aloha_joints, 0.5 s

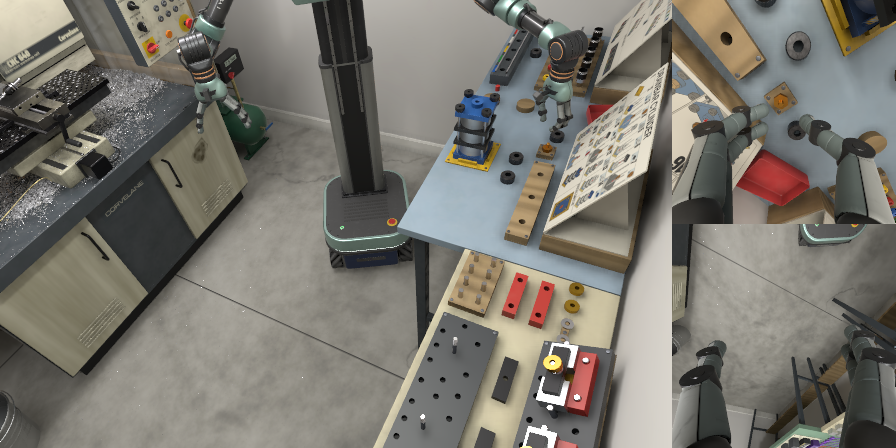R joints 7 41 118 46 -111 -70, 438 -361 1097, 12 2 -99, 0 100 2, 126, tips 0 -75 146, 12 74 147, -12 74 147. L joints 16 47 62 45 -87 3, 450 599 967, 0 -1 -100, -92 -39 0, 34, tips 0 26 146, 12 -24 146, -12 -25 146. Torso joints 892. Base. Camera 1573 85 1866, -67 -11 -74, 1 99 -15
[0.285, 0.824, 1.088, 0.788, -1.518, 0.053, 0.27, 0.000, 0.026, 0.146, 0.012, -0.024, 0.146, -0.012, -0.025, 0.146, 0.120, 0.708, 2.062, 0.795, -1.931, -1.228, 1.00, 0.000, -0.075, 0.146, 0.012, 0.074, 0.147, -0.012, 0.074, 0.147, 0.892, 0.000, 0.000, 0.000]

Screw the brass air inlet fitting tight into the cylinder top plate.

[0.354, 0.757, 0.889, 0.712, -1.405, 0.057, 0.27, 0.000, 0.026, 0.146, 0.012, -0.024, 0.146, -0.012, -0.026, 0.146, 0.119, 0.710, 2.063, 0.796, -1.930, -1.226, 1.00, 0.000, -0.075, 0.146, 0.012, 0.074, 0.147, -0.012, 0.074, 0.147, 0.892, 0.000, 0.000, 0.000]
